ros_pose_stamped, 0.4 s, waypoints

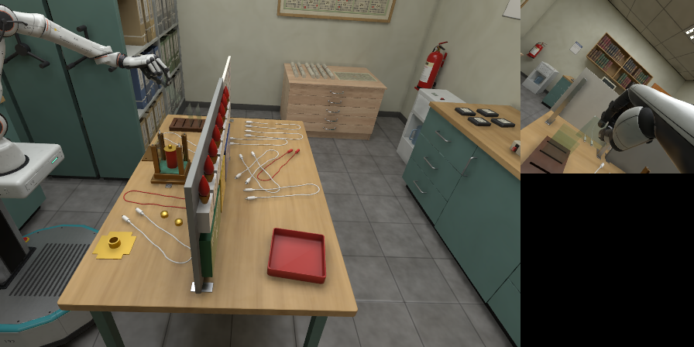R 595 473 253, 63 -7 -77, 77 2 63, 0, tips 21 56 176, 34 76 178, 8 75 178, -14 60 80, -31 59 73. Base. Camera 993 -990 753, 5 82 -57, 100 -2 6
pose: {position: {x: 0.5948, y: 0.4729, z: 0.2533}, orientation: {x: 0.668, y: 0.663, z: 0.214, w: 0.262}}
gripper: {position: 0.0000}
thumb: {thumb_x: 0.0211, thumb_y: 0.0555, thumb_z: 0.1763}
index: {index_x: 0.0337, index_y: 0.0762, index_z: 0.1778}
middle: {middle_x: 0.0083, middle_y: 0.0754, middle_z: 0.1780}
ring: {ring_x: -0.0140, ring_y: 0.0601, ring_z: 0.0795}
little: {little_x: -0.0310, little_y: 0.0590, little_z: 0.0726}
base: {forward: 0.0000, left: 0.0000, turn_left: 0.000}

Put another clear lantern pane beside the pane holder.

pose: {position: {x: 0.5785, y: 0.5186, z: 0.1346}, orientation: {x: 0.655, y: 0.657, z: 0.240, w: 0.286}}
thumb: {thumb_x: 0.0211, thumb_y: 0.0696, thumb_z: 0.1713}
index: {index_x: 0.0317, index_y: 0.0703, index_z: 0.1748}
middle: {middle_x: 0.0079, middle_y: 0.0678, middle_z: 0.1742}
ring: {ring_x: -0.0142, ring_y: 0.0604, ring_z: 0.0790}
little: {little_x: -0.0304, little_y: 0.0589, little_z: 0.0727}
base: {forward: 0.0001, left: 0.0001, turn_left: 0.000}
